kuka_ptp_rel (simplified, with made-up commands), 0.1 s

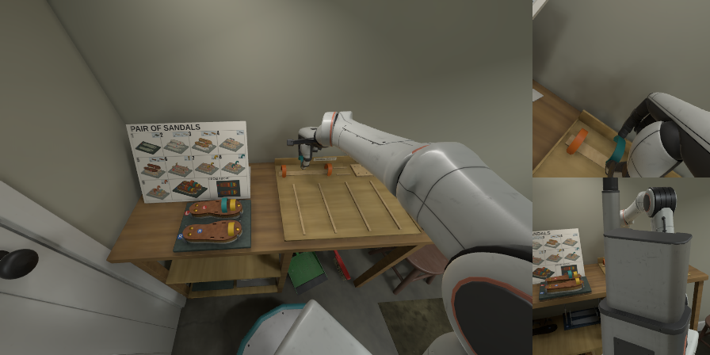R joints -45 11 99 -5 30 -10, 519 489 904, 9 9 -99, 69 71 13, 27, tips 21 33 177, 21 101 178, 9 63 90, -14 59 81, -31 59 73. Torso joints 318. Base. Head 43 46. Camera 0 213 1386, 51 47 -72, 68 -73 0

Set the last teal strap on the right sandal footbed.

PTP_REL {A1 -2.01, A2 -2.33, A3 2.59, A4 -3.07, A5 -0.21, A6 4.29}
GRIP(12.8)
SET_middle({middle_x 0.0, middle_y 0.9, middle_z -0.7})
